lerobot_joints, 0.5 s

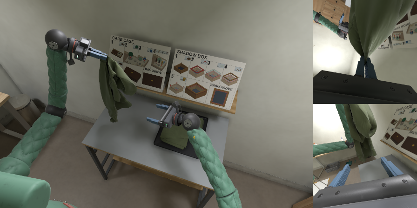R joints 50 65 -34 119 -52 51 -41, 680 -228 1278, 18 95 -26, 98 -19 0, 91. L joints 73 15 -16 106 81 -96 1, 736 37 1532, 30 -85 -43, 95 33 0, 5. Torso joints 726. Base. Camera 86 -432 2101, 61 20 -77, 31 -95 1
{"right_j1.pos": 50.3, "right_j2.pos": 64.6, "right_j3.pos": -34.0, "right_j4.pos": 119.3, "right_j5.pos": -52.2, "right_j6.pos": 50.9, "right_j7.pos": -40.6, "right_grip.pos": 83, "left_j1.pos": 73.0, "left_j2.pos": 14.9, "left_j3.pos": -15.6, "left_j4.pos": 106.0, "left_j5.pos": 81.1, "left_j6.pos": -95.7, "left_j7.pos": 1.0, "left_grip.pos": 5, "t1.pos": 725.9, "forward.pos": 0.0, "left.pos": 0.0, "turn_left.pos": 0.0}

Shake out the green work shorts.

{"right_j1.pos": 50.3, "right_j2.pos": 64.6, "right_j3.pos": -34.1, "right_j4.pos": 119.3, "right_j5.pos": -52.2, "right_j6.pos": 50.9, "right_j7.pos": -40.6, "right_grip.pos": 83, "left_j1.pos": 73.0, "left_j2.pos": 14.9, "left_j3.pos": -15.5, "left_j4.pos": 106.0, "left_j5.pos": 81.0, "left_j6.pos": -95.6, "left_j7.pos": 1.1, "left_grip.pos": 4, "t1.pos": 726.0, "forward.pos": 0.0, "left.pos": 0.0, "turn_left.pos": 0.0}
